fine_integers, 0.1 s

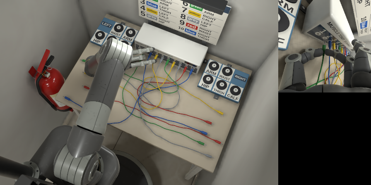R 682 145 48, 75 -47 -46, 7 -65 76, 4, tips 0 -17 158, 30 94 177, 0 10 161, -30 94 177. Base. Camera 61 -271 1470, 29 21 -93, 52 -85 -3
68159,14473,4790,21364,5150,9369,375,0,-1689,15829,3035,9374,17688,0,1016,16101,-3034,9355,17672,0,0,0

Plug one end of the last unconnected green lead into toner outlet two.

68202,14445,4829,21375,5162,9383,0,0,-989,15331,3034,9274,17688,0,-185,15298,-3034,9255,17672,9,0,-5
